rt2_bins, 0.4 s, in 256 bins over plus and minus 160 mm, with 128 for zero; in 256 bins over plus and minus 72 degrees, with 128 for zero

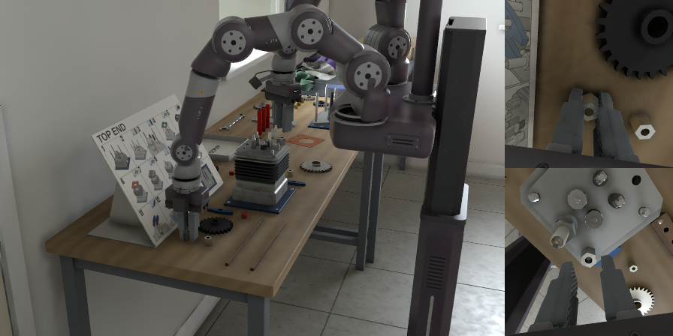R 299 10 207, 0 0 -100, 87 -50 0, 27. L 430 345 14, 0 0 -100, -100 0 0, 16. Base. Camera -158 1514 694, 32 -88 -36, -94 -34 0

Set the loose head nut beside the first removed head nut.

0 129 128 106 128 128 127 182 129 129 149 128 128 125 182 128 128 128
